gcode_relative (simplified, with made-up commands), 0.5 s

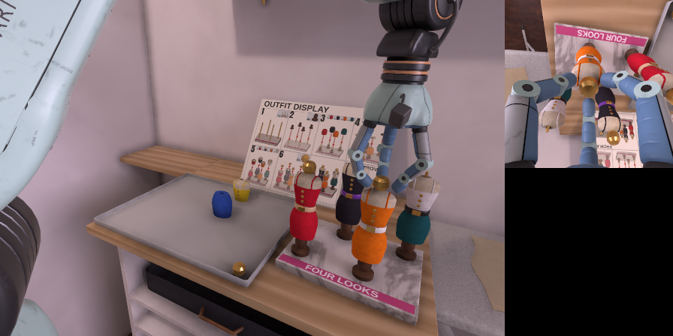R 304 -403 212, -1 0 -100, 72 69 0, 35, tips 0 -26 146, 22 13 146, -22 13 146. Base. Camera -143 -244 385, 93 11 -36, 13 -99 3

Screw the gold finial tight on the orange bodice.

G91 G1 X-1.6 Y0.1 Z0.0 A0.2 B-0.6 C51.7 S24.6
M100 (thumb) 0.0 1.1 0.5
M100 (index) -1.0 -0.1 0.6
M100 (middle) 1.7 -1.3 0.2
